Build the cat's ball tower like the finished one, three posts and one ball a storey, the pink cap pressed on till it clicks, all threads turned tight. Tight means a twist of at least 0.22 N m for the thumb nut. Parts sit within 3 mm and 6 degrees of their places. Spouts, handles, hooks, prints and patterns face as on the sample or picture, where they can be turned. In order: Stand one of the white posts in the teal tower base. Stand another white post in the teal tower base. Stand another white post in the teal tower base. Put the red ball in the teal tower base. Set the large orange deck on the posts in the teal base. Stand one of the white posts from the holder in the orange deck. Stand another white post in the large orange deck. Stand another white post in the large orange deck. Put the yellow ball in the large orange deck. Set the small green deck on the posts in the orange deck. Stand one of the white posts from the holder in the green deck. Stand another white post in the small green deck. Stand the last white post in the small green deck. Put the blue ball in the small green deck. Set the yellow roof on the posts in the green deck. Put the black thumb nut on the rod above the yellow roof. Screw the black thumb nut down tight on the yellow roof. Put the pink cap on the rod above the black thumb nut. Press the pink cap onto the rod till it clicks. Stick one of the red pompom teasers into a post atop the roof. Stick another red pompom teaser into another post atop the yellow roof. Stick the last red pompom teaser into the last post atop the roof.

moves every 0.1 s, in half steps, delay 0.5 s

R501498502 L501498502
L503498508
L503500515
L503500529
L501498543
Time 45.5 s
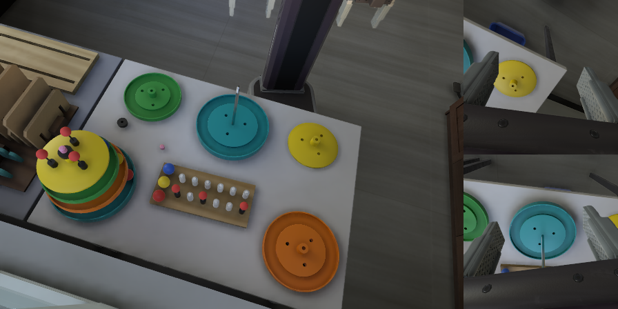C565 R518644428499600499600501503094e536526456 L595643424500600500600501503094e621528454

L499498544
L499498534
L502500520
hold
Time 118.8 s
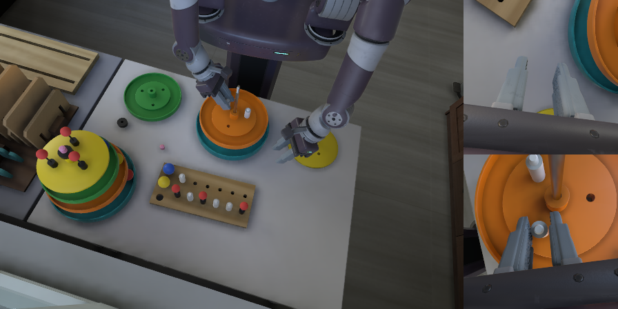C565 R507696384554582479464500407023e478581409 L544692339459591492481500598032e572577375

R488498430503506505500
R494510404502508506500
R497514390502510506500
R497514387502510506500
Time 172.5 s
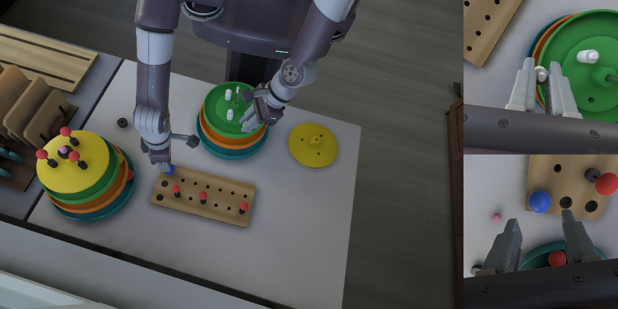C565 R462695333500600500511500401048e471585378 L519675355458590491480501598016e560563393

Re499500498 L478544508e474532477
Re499500498 L482532503e483528485
L492516503e489514491
L498504504
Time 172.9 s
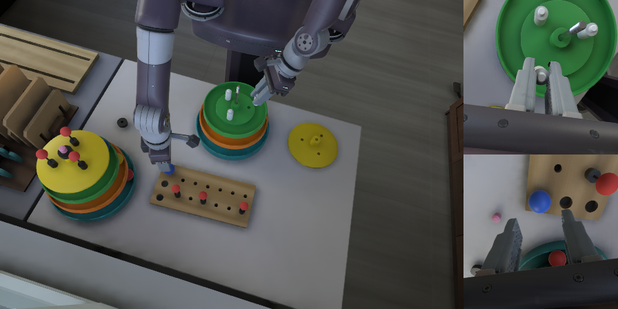C565 R462695333500600500511500401048e471586378 L526671374459591491480501598016e566558409

hold
hold
hold
L500502500
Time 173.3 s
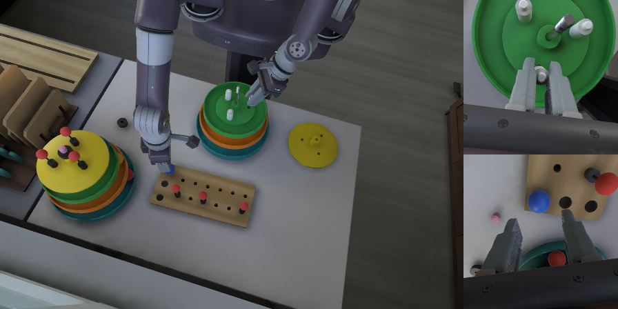C565 R462695332500600500511500401048e471585378 L522679377459591493481500598016e562563405

L500506500
L500508500
L501506502
L501508502
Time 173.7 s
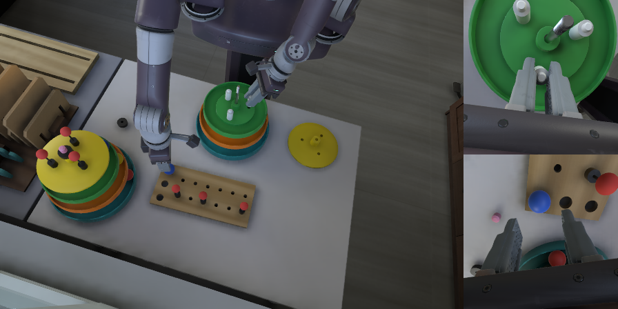C565 R462695332500600500511500401048e471585378 L522680378459591492481500598016e561564405

L501508502498500501500
L501510502
L501508502
L501504502
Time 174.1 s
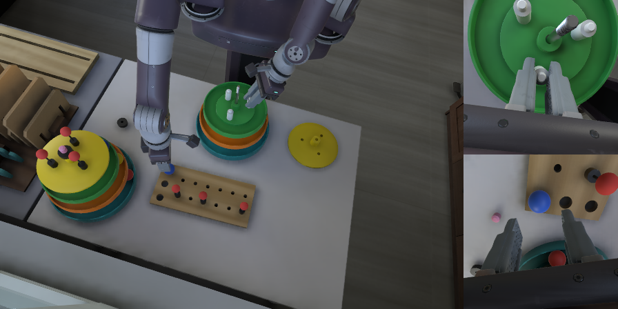C565 R462695332500600500511500401048e471585378 L522682377459591492481500598016e561565404

hold
hold
L501498502
hold
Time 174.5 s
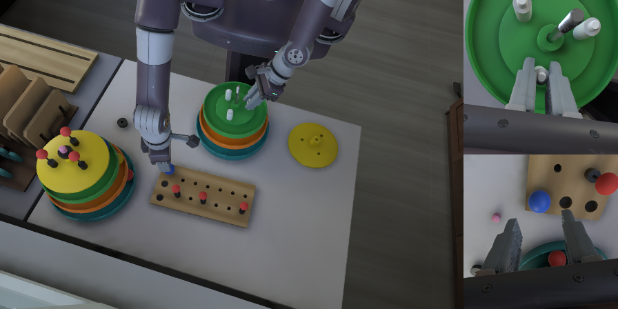C565 R462695333500600500511500401048e471585378 L522684377458591492481500598016e561567404

hold
hold
L501500502500500500510
L501500502500500500507
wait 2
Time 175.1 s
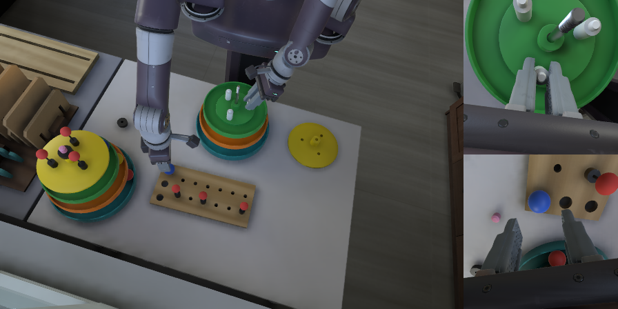C565 R462695332500600500511500401048e471585378 L522684377458591492481500598016e561567404

R501502502 L501492502
R502510503 L505480504
R502522503 L515464504
R502536503 L533446506
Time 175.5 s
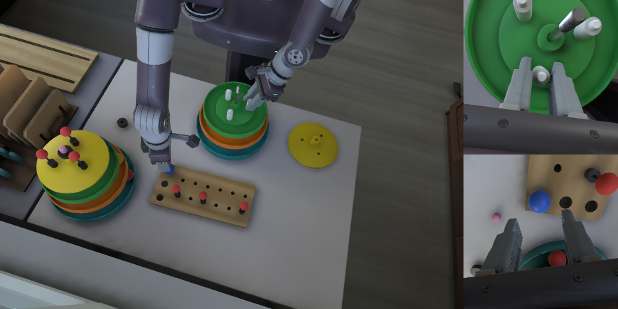C565 R462695332500600500511500401048e471585378 L522684377459591492481500598023e561567404

R502542503 L554446504499498503522
R502534503 L573474493499494503500e541476506
R502520503 L586506484499490503500e538502481
R501510502 L593530477501488504500e537518455
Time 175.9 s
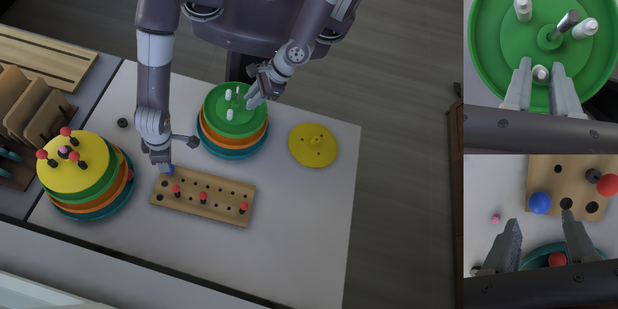C565 R462697333500600500511500401048e471586377 L522681378459591492481500598023e561566405

L597542472499486506500e546530444
L599546468498484504500
L602546468497484502500
L602546471497484502500
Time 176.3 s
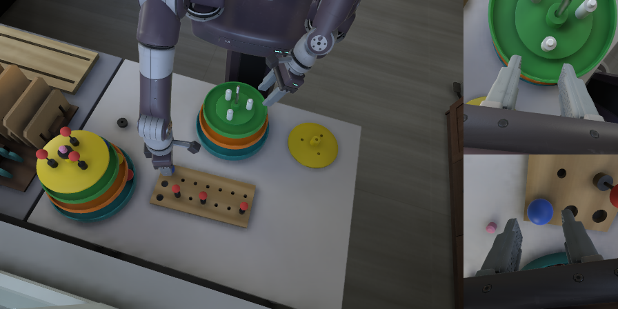C565 R462704333500600500511500401048e471591374 L534673377457590490478500598045e569558409

L599546471498484504500
L594544471498484504500
L582536475498486501500
R499498503 L560526485497490499500
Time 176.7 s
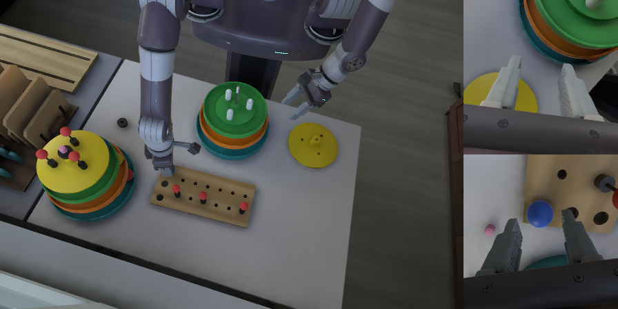C565 R462705333500600500511500401048e471593374 L554682370454588486469499595045e578563399

L538516491
hold
hold
hold
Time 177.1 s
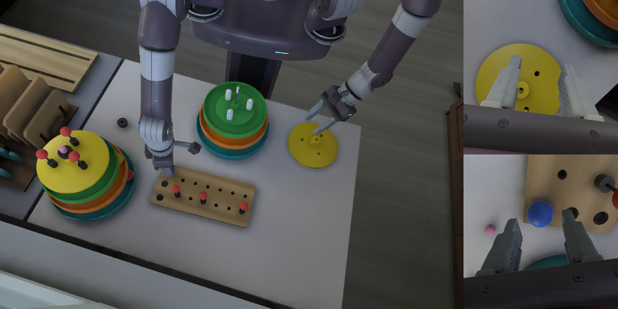C565 R462705333500600500511500401048e471592374 L574691364453586479459499591045e594573390

hold
R501506502
R501514502
R501526502
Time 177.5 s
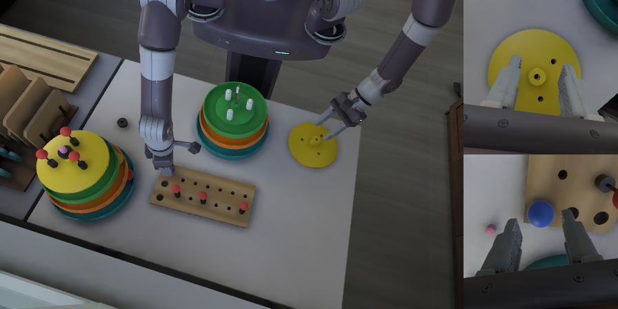C565 R462705333500600500511500401048e471592374 L581694362453585477456500590045e601577388

R499532503
R499530503
R499518503
R499510503
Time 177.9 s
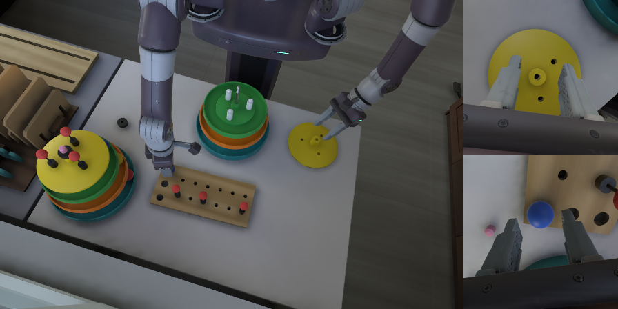C565 R462706333500600500511500401048e471593374 L581694362454586477456500590045e601577389

hold
hold
R501498502498500501482
hold
